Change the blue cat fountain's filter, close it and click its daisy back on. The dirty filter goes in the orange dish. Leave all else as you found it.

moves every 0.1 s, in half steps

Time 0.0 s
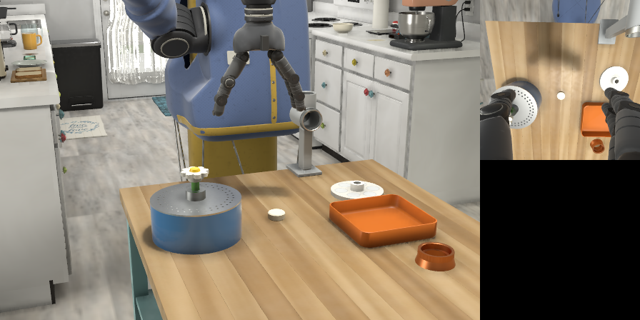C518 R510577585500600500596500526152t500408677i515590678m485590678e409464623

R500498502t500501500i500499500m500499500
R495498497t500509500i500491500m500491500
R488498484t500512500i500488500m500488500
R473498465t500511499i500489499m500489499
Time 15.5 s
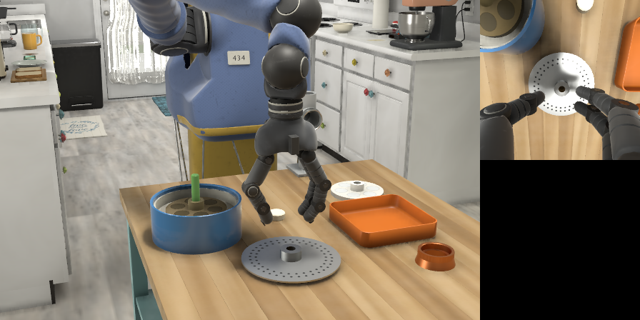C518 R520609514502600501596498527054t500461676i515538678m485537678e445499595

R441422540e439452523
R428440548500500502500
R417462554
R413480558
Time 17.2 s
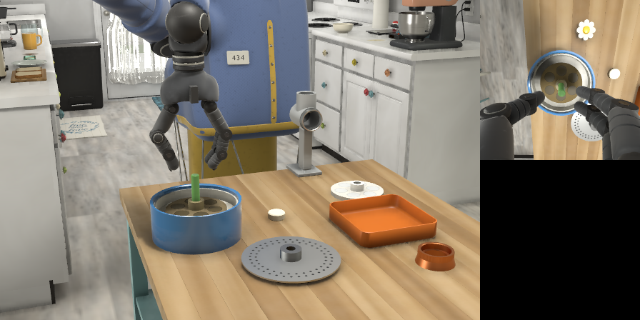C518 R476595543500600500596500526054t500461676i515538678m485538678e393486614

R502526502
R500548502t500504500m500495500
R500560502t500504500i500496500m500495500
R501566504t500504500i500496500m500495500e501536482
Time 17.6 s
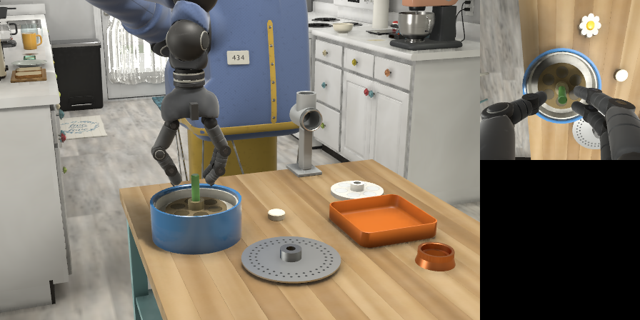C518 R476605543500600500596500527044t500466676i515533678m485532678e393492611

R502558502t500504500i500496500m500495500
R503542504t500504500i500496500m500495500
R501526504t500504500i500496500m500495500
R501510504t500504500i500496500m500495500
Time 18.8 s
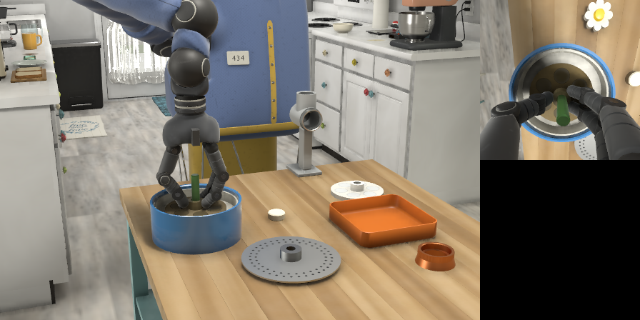C518 R476615543500600500596500526021t500478676i515521677m485521677e393497609

R501438504t500519492i500485495m500485495e504472512
R501424504t500519492i500484494m500484495e506464515
R502418502t500521491i500483493m500483494
R502426502i500482493m500482494
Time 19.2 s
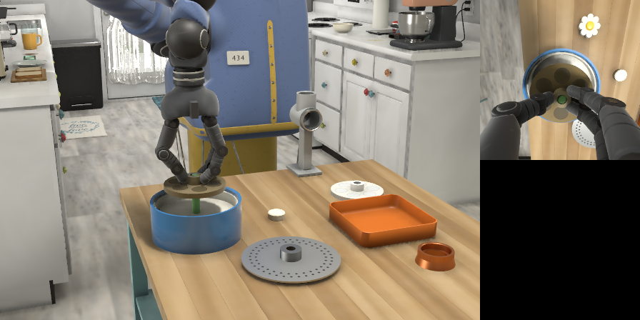C518 R476600543501600500596500527019t500479675i515520677m485521677e393489612

R510442503t500522490m500482493
R523460503m500481493
R551472507t500523490i500481493
R580478511e564484483
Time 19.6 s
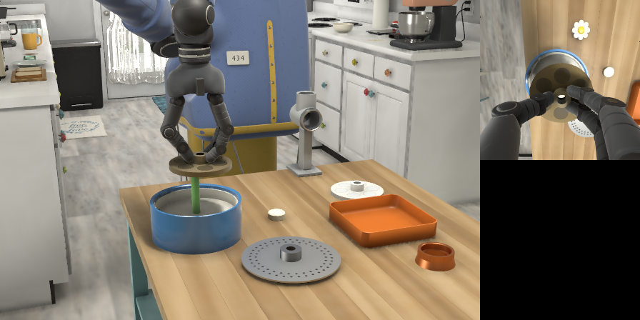C518 R481591544501600500596500526019t500479675i515520677m485521677e397485613

R601484512t500524489i500480492m500480492e580486479
R607488514e582494477
R607494514e582500477
R607494514t500526488i500479492m500479492e584502478
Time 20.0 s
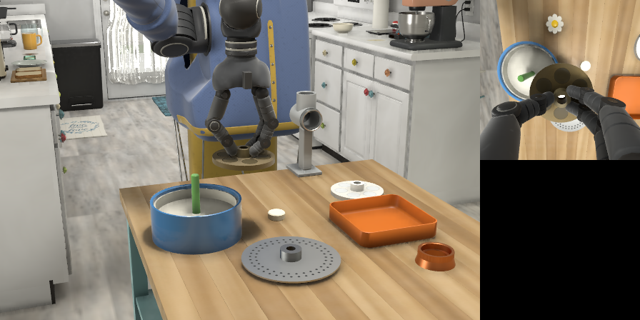C518 R501589545500600500596500526019t500479675i515520677m485521677e415482608

R607496515e586506480
R609496515t500527487i500478491m500478491e594490491
R611496515e603480500
R609494513e599490498
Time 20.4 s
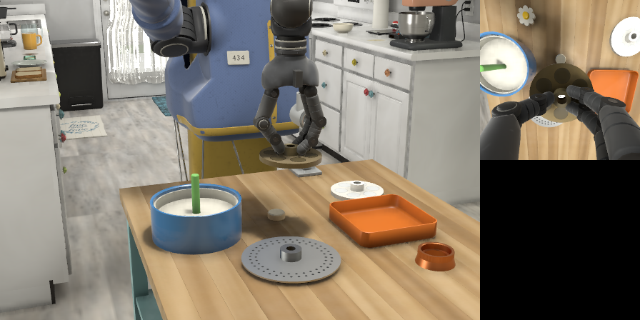C518 R527589547500600500596500526019t500480675i515520677m485521677e436479606

R607498514e594506493
R607502512e594516493
R605512512e594522493
R603520514
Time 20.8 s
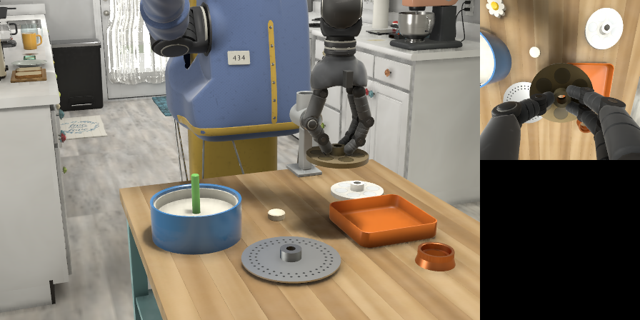C518 R550591549500600501596500526019t500480675i515520677m485521677e457480605

R597536513
R585556513
R564574509
R541580504e540554482
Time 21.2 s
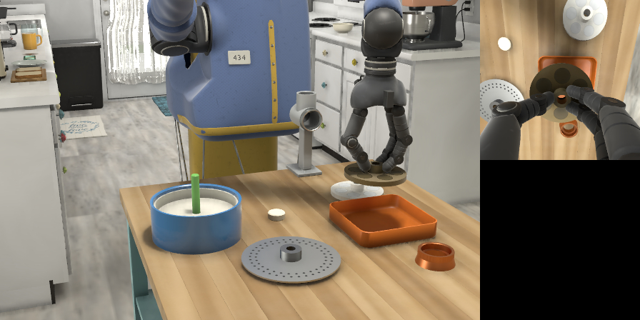C518 R567600550500600501596500526018t500480675i515520677m485521677e473490602

R521568503
R506544503e503542481
R501520504e496532484
Re499518492
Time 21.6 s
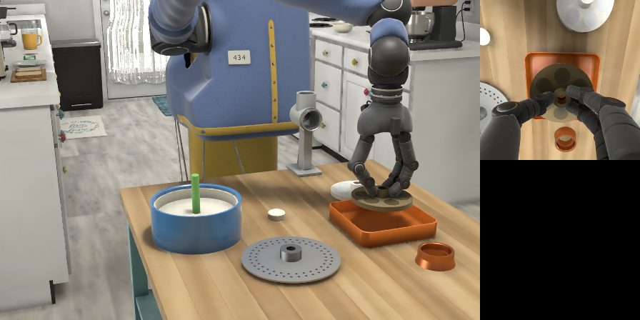C518 R571614550500600500596500527018t500480675i515520677m485521677e475497599

hold
hold
R503510504498500498500
R503528504497500496500
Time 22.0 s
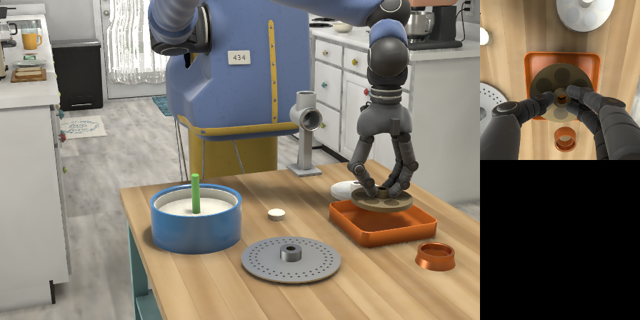C518 R571614550500600500596500527018t500480675i515520677m485521677e474498598

R502546502499500496500
R502552502
R501546504
R501532504
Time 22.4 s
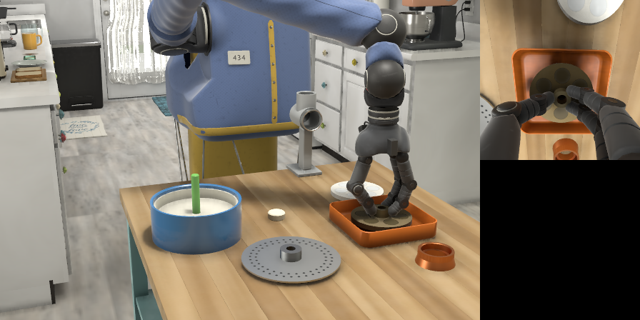C518 R571625550502600500596498526018t500480675i515520677m485521677e473505595

R501514504
hold
hold
R502496502
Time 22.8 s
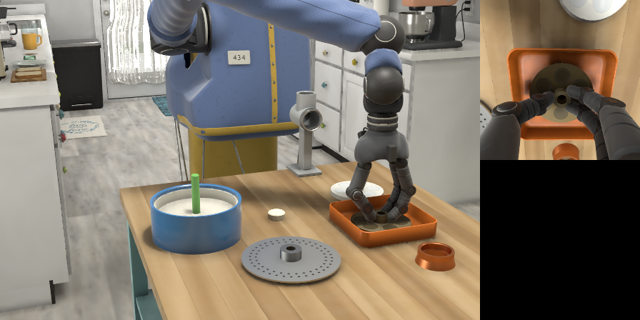C518 R571627550502600499596498526018t500480675i515520677m485521677e473506595

Rt500520492i500483494m500483494
Rt500507497i500494498m500494498
R500496502t500499500i500501500m500501500
Rt500498500i500502500m500502500
R500494502t500498500i500503500m500503500
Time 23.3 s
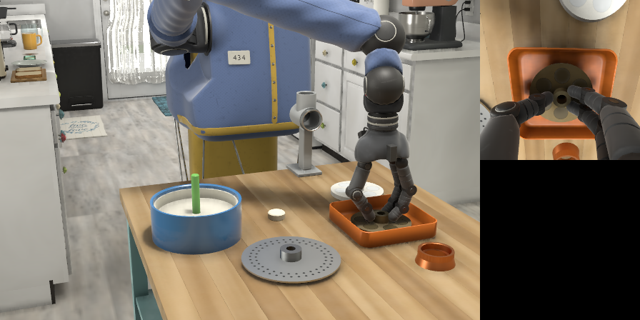C518 R571627550502600500596498526024t500477676i515523678m485523678e473506595

R501492504t500497500i500504500m500504500
R503488504t500488500i500512500m500512500
R502478502t500489501m500510500e505490505
R500466502i500507500e507480509
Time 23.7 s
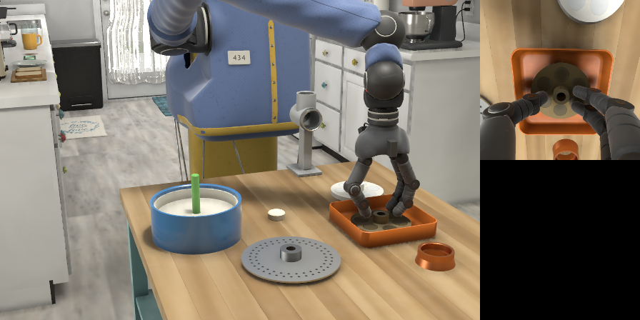C518 R571624550503600499596498526045t500466676i515533678m485533678e473504595

R499460510
R499462520
R496468547t500499500
R494476575
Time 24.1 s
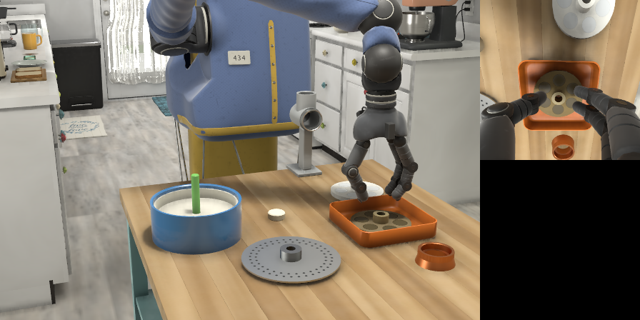C518 R571617557503600499596498526047t500465677i515534678m485534678e470499597

R491486596500500502500
R490490606e482486502
R491496610503500504500e486486504
R489498611e490492501
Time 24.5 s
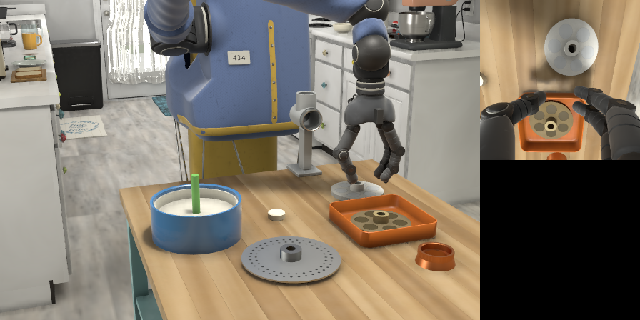C518 R569615579501600499596499526048t500464677i515534678m485534678e465495598

R490502606e492498499
R492502600502500502500
R493504578
R497504549
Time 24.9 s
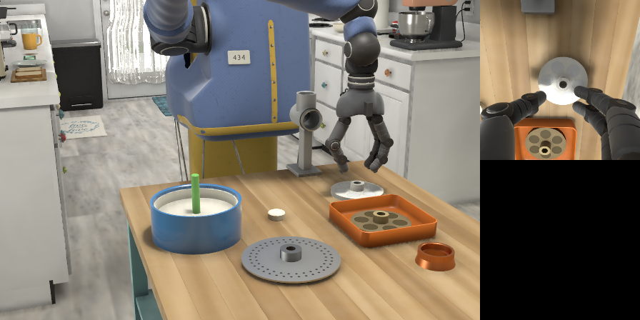C518 R567616598501600499596500526048t500464677i515534678m485534678e463494598

R499504524
hold
hold
hold
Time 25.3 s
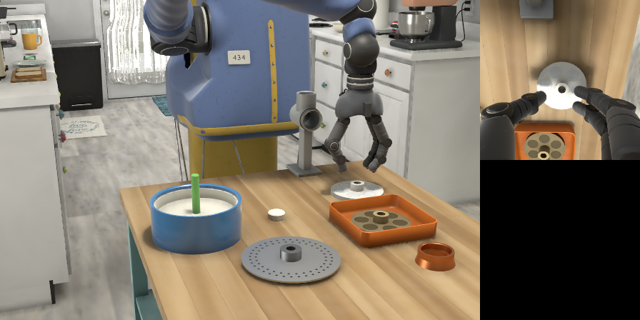C518 R567617599500600500596500526048t500464677i515534678m485534678e463494598

R501510504t500504500i500496500m500496500
R501522506t500505500
R503538504t500505500i500495500m500496500
R503544504t500505500i500496500m500496500e515526492
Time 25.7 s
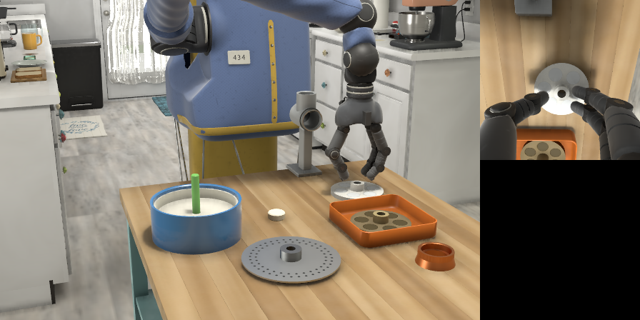C518 R568623600500600500596500526038t500469677i515530678m485530678e464498596

R503536504t500505500i500496500m500496500
R501524504t500505500i500496500m500496500
R500512502t500505500i500496500m500496500
Rt500505500i500496500m500496500
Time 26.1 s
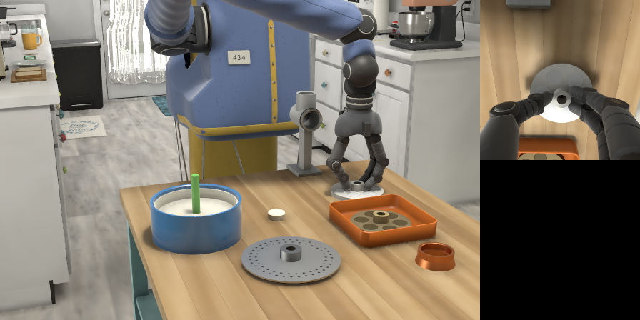C518 R567628600500600500596500526027t500476676i515525678m485525678e466501595

Rt500505500i500496500m500496500
Rt500505500i500496500m500496500
Rt500505498i500497499m500497499
Rt500516493i500488496m500488496
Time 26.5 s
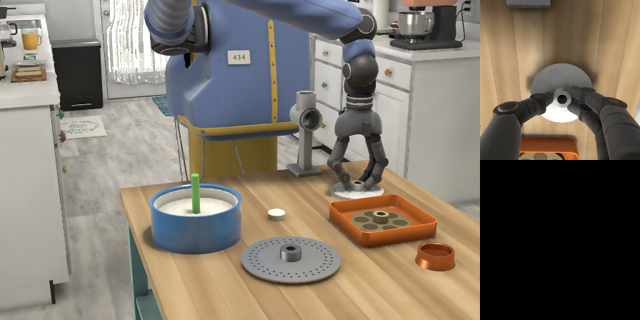C518 R568628600500600500596500526022t500479677i515523678m485524678e466501595

R500494502t500526487i500480492m500480492
R501482504t500528486i500478491m500477491
R501462504i500477491m500477491
R498436500
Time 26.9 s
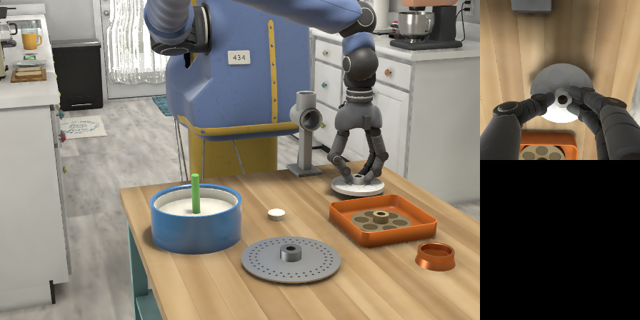C518 R567623600501600500596499526019t500481675i515521677m485523677e465499596

R493414495500500502500e482452519
R482404488e471442524
R469404482
R454414472e444450520
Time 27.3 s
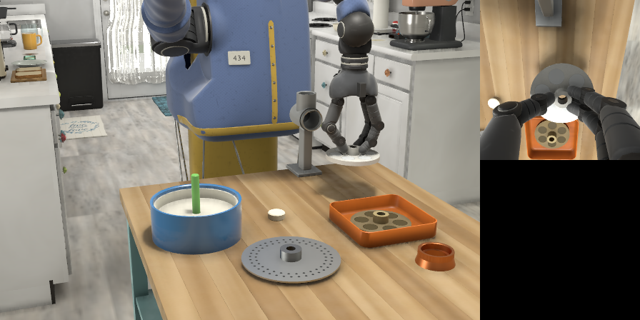C518 R562603597500600500596500527019t500481675i515521677m485522677e458487601

R440428464e442434532
R429446455e437444529
R422460450e429472516
R418478445e426492506
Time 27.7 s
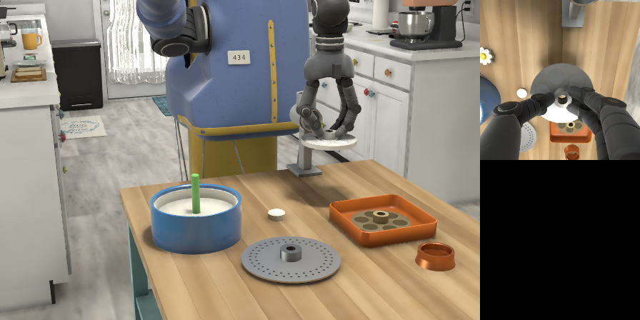C518 R548593588500600500596500526019t500481675i515521677m485522677e443476607

R416490445e428500504
R416496447e430506502
R414496447e432508503
R414496445e434508505
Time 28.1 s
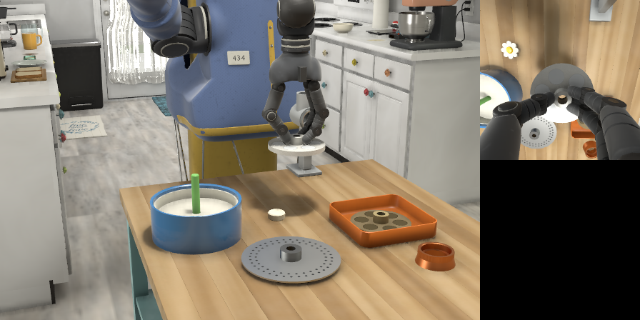C518 R526592574500600500596500527019t500481675i515521677m485522677e427476609

R414496445e436508505
R416496445e440510506
R416498445e445510508
R416498447e447510507
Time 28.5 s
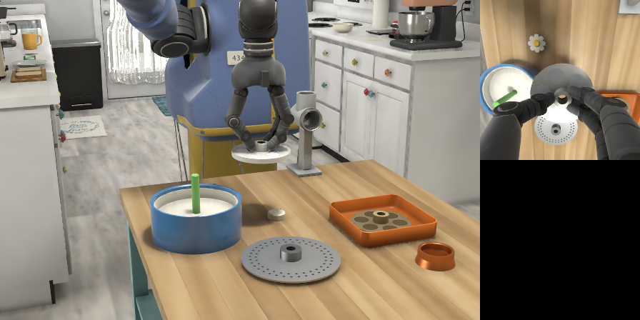C518 R507592562500600501596500526019t500481675i515521677m485522677e413478611

R416496447e448510507
R414496445e451512509
R414498445e455512510
R418496447e461512507
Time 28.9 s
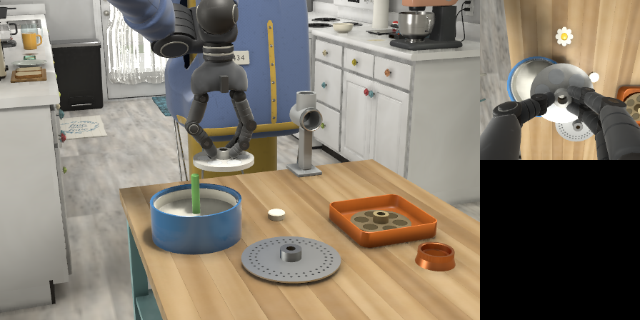C518 R488592551500600501596499527019t500481675i515521677m485522677e402480614

R427496454e469510506
R442496464
R465496479
R484496490
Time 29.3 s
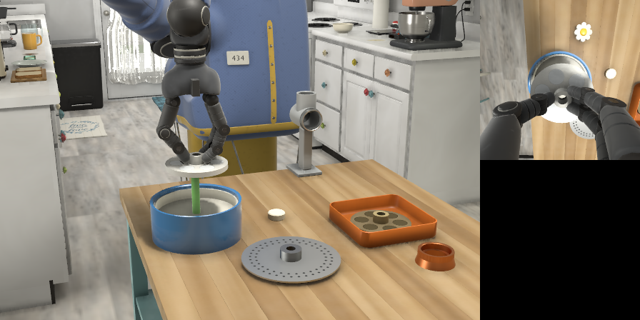C518 R477592543500600500596500526019t500481675i515521677m485522677e396481616

hold
hold
hold
R501508504
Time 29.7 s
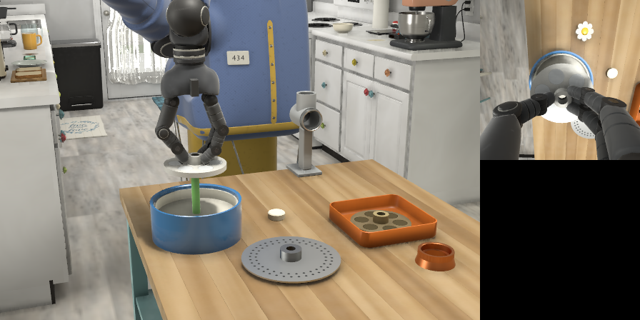C518 R476592543500600500596500526019t500481675i515521677m485522677e396481616

R499520504
R499528504
R501528504
R503542504e500522486
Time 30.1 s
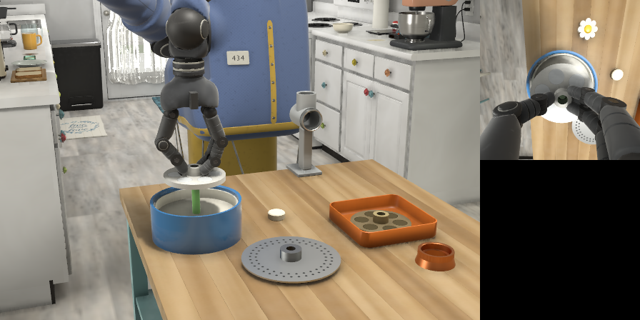C518 R476599543500600500596500526019t500481675i515521677m485522677e395484614

R503556504e498528484
R503564504e499536480
R500562502
R500548502
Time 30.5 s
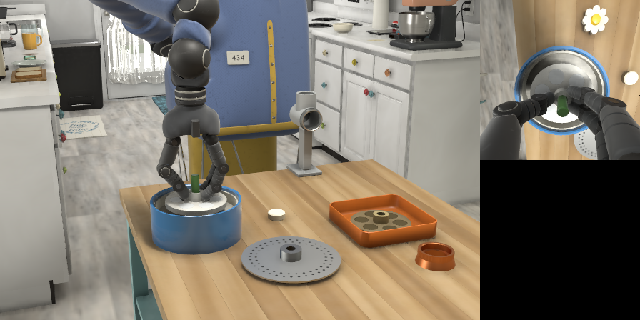C518 R476613543499600500596500526019t500481675i515521677m485522677e395490610

R500530502e492536485
R501512504
hold
hold
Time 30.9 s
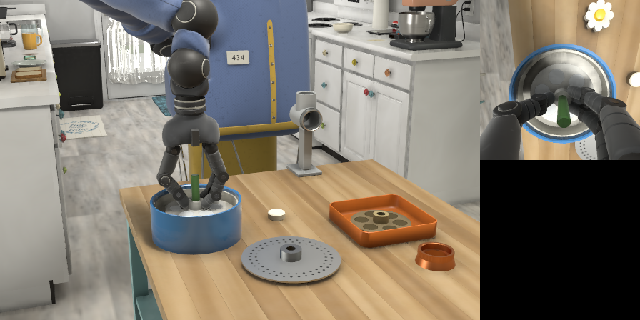C518 R476616544500600500596500526019t500480675i515521677m485522677e394494609

Rt500514495i500488496m500488496
R502496502t500499500i500499500m500499500
Rt500499500i500501500m500501500
Rt500498499i500503500m500503500
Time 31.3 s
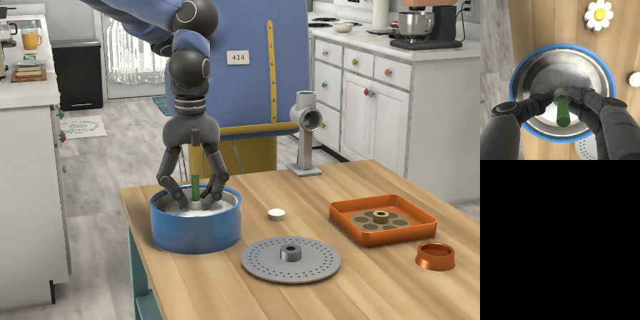C518 R476616543500600500596500526023t500477676i515523678m485524677e394494609

R501492504t500498500i500504500m500504500
R501488504t500491500i500508500m500508500
R502474502t500485500i500513500m500514500
R502458502t500487500m500510500
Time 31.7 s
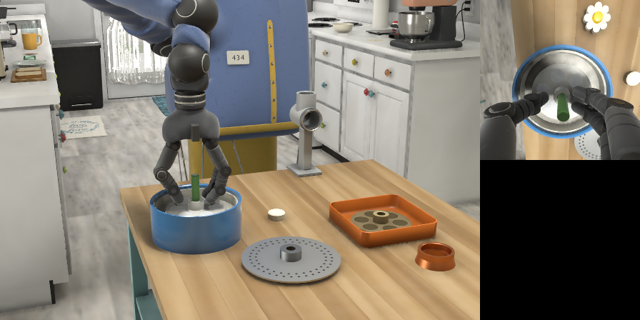C518 R476614544500600500596500526040t500469676i515531678m485532678e394493609

R502436502
R501422504
R502426502t500499501e506468515
R510444499e515474508
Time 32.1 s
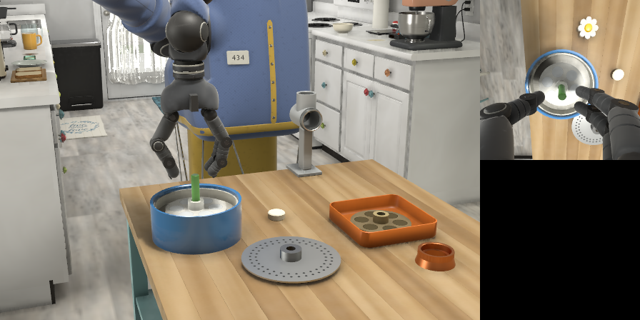C518 R476598543500600500596500526054t500461676i515537678m485537678e394487613

R530462486e539484493
R554474470e564492479
R577482455e587498470
R588488449e600504466
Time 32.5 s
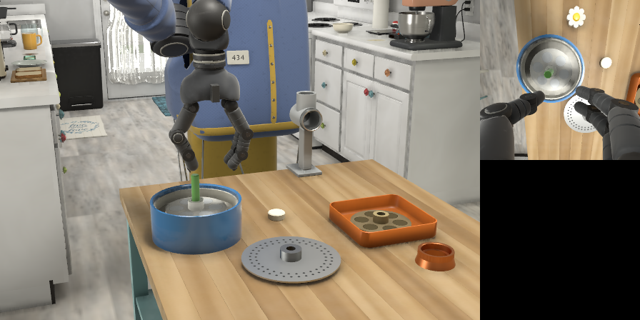C518 R489593535500600501596500526054t500461677i515537678m485537678e406484610

R592492447e607510467
R592496447e607516469
R590504447e609522471
R590516447e611534471
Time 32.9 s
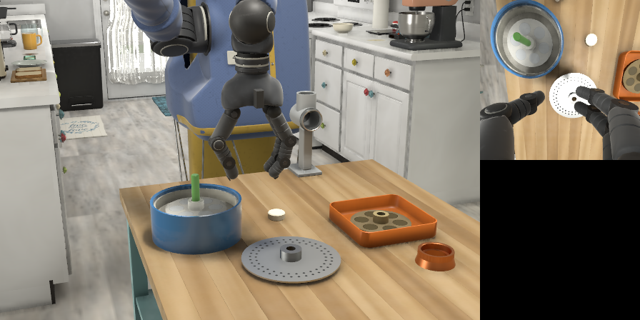C518 R508594522500600501596500526054t500461677i515537678m485537678e430486603

R582536450e601546472
R573556456e589554474
R552574469
R534584483
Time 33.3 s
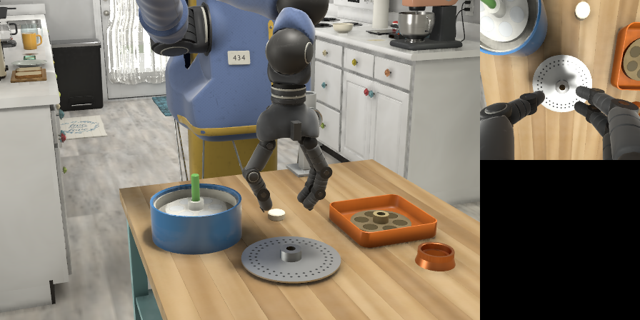C518 R522608513499600501596500526054t500461677i515537678m485537678e450495597

R515570494
R504546499
R500520502
hold
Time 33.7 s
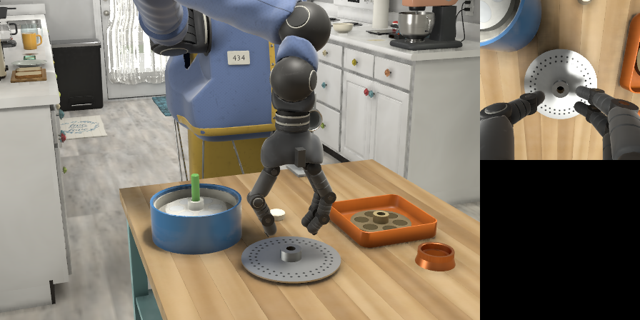C518 R523617512500600500596500526054t500461677i515537678m485537678e451502594

hold
R501510504t500505500i500497501m500497501
R498524502i500496501m500496501
R498540502t500505500i500495500m500496500
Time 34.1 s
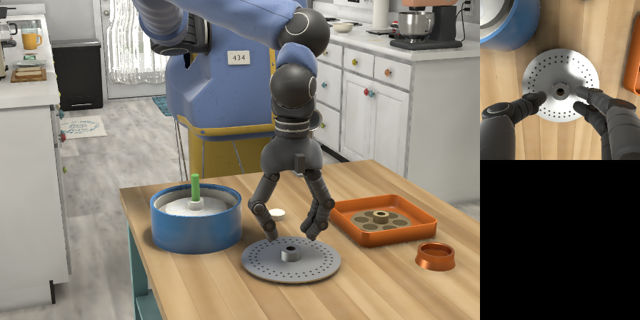C518 R523620512500600500596500526047t500465677i515534678m485535678e450504593

R500546502t500506500i500494500m500495500e503530492
R500538502t500505500i500494500m500494500
R501524504t500506500i500495500m500495500
R503508504t500505500i500494500m500495500
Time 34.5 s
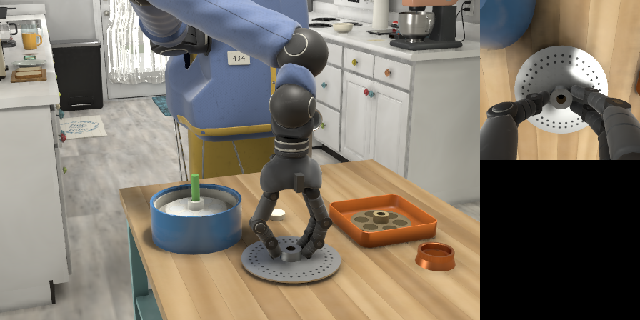C518 R522628513500600500596500526034t500472677i515528678m485529678e450508592

Rt500505500i500494500m500495500
R500496502t500500499i500495500m500495500
Rt500506498i500496499m500496499
Rt500518493i500487495m500488495
Rt500529488i500480492m500480493
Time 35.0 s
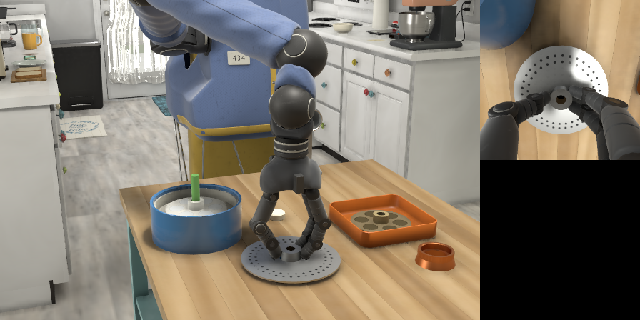C518 R522629512500600500596500526028t500474676i515524678m485525678e450509592

R503494504t500531486i500477491m500478492
R503478504
R501456504m500477492
R497426506
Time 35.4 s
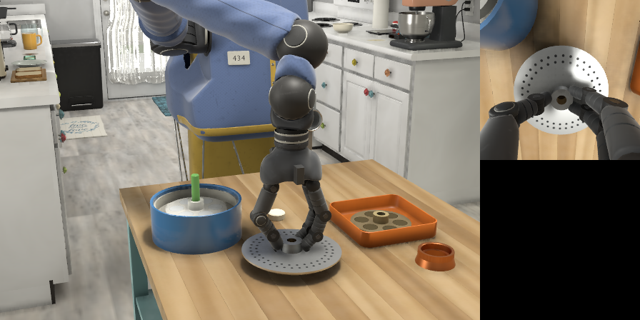C518 R523624512500600500596500526027t500475676i515524678m485525678e450507592

R491404509
R480394517e485444522
R465400525e473442524
R448410535e449446525
